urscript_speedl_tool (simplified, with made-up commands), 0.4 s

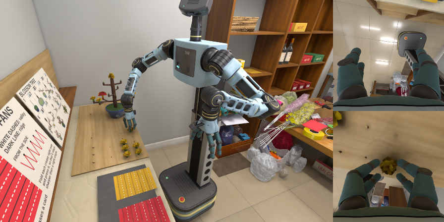R -253 696 1057, 1 100 0, -59 0 81, 35, tips 19 -25 131, 19 26 131, -19 26 131, -19 -26 131. L 173 465 579, 0 100 0, -49 0 87, 112, tips 19 66 131, 19 -66 131, -19 -66 131, -19 66 131. Base. Camera 751, 1 47 88, 100 -2 0

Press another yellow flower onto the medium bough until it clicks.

right: speedl(in_tool([0.002, 0.000, 0.023, 0.00, 0.00, 0.00]), a=5)
right: rq_move(212)
right: set_thumb([0.000, 0.017, 0.000])
right: set_index([0.000, -0.015, 0.000])
right: set_middle([0.000, -0.015, 0.000])
right: set_ring([0.000, 0.015, 0.000])
left: speedl(in_tool([0.000, 0.000, 0.000, 0.00, 0.00, 0.00]), a=5)
left: rq_move(0)
left: set_thumb([0.000, 0.000, 0.000])
left: set_index([0.000, 0.000, 0.000])
left: set_middle([0.000, 0.000, 0.000])
left: set_ring([0.000, 0.000, 0.000])
set_base([0.000, 0.000, 0.000])
